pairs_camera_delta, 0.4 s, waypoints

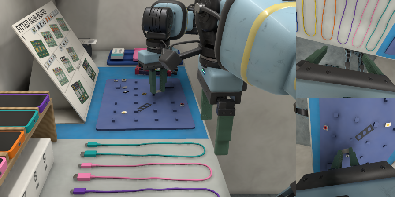R 29 -31 1003, 1 91 42, -89 19 -41, 21. L 114 53 573, 0 91 41, -4 -41 91, 110. Base. Camera 426, 0 -91 -41

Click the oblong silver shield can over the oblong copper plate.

R: position x=+10 y=-70 z=+123 rotation rx=+0.2 ry=+19.4 rz=+8.5 grip=-3 | L: position x=+0 y=+0 z=+0 | base forward=+0 left=+0 turn_left=+0.0
